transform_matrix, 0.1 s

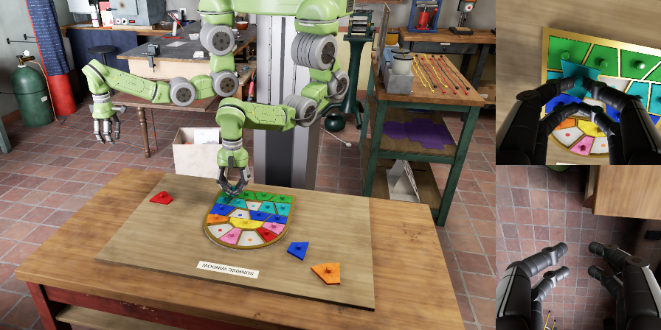R 440 -459 107, 0 0 -100, 90 44 0, 26, tips 18 -21 146, 18 21 147, -18 21 146, -18 -21 146. L 429 114 72, 0 -1 -100, -48 88 -1, 8, tips 18 11 146, 18 -12 146, -18 -6 143, -18 6 143. Base. Camera 1224 714 716, -72 -49 -49, -56 83 -1
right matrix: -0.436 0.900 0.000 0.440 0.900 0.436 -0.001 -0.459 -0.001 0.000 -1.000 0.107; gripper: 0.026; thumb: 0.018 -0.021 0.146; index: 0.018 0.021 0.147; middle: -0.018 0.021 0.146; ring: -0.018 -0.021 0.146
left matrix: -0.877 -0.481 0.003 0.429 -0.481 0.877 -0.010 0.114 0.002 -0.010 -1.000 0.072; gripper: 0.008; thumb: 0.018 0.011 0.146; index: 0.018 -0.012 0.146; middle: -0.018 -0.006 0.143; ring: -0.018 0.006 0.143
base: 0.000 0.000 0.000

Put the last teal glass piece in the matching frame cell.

right matrix: -0.436 0.900 0.000 0.440 0.900 0.436 -0.003 -0.459 -0.002 -0.001 -1.000 0.107; gripper: 0.027; thumb: 0.018 -0.022 0.146; index: 0.018 0.022 0.147; middle: -0.018 0.020 0.146
left matrix: -0.816 -0.577 0.001 0.424 -0.577 0.816 0.000 0.168 -0.001 -0.001 -1.000 0.063; gripper: 0.000; thumb: 0.018 -0.002 0.141; index: 0.018 0.008 0.137; middle: -0.018 0.006 0.138; ring: -0.018 -0.005 0.138
